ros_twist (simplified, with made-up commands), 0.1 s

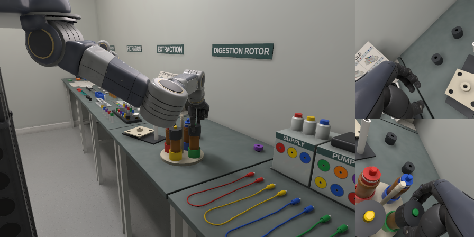R 559 -104 925, 0 0 -100, 70 71 0, 44, tips 14 16 124, 24 75 125, 6 75 125, -10 42 56, -22 41 51. L 452 379 1032, 0 0 -100, -99 15 0, 23, tips 15 -28 124, 24 -66 125, 6 -66 125, -10 -40 66, -22 -39 60. Base. Camera 27 -891 1245, 48 83 -29, 87 -50 -1

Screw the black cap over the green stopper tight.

right_twist: {linear: {x: 0.004, y: -0.002, z: -0.001}, angular: {x: 0.01, y: 0.02, z: -1.72}}
right_gripper: {position: 0.029}
right_thumb: {thumb_x: -0.006, thumb_y: -0.021, thumb_z: 0.005}
right_index: {index_x: 0.000, index_y: 0.000, index_z: 0.000}
right_middle: {middle_x: 0.000, middle_y: 0.000, middle_z: 0.000}
right_ring: {ring_x: 0.000, ring_y: 0.000, ring_z: 0.000}
right_little: {little_x: 0.000, little_y: 0.000, little_z: 0.000}
left_twist: {linear: {x: 0.000, y: 0.000, z: 0.000}, angular: {x: 0.00, y: 0.00, z: 0.00}}
left_gripper: {position: 0.023}
left_thumb: {thumb_x: 0.000, thumb_y: 0.000, thumb_z: 0.000}
left_index: {index_x: 0.000, index_y: 0.000, index_z: 0.000}
left_middle: {middle_x: 0.000, middle_y: 0.000, middle_z: 0.000}
left_ring: {ring_x: 0.000, ring_y: 0.000, ring_z: 0.000}
left_little: {little_x: 0.000, little_y: 0.000, little_z: 0.000}
cmd_vel: {linear: {x: 0.000, y: 0.000}, angular: {z: 0.00}}
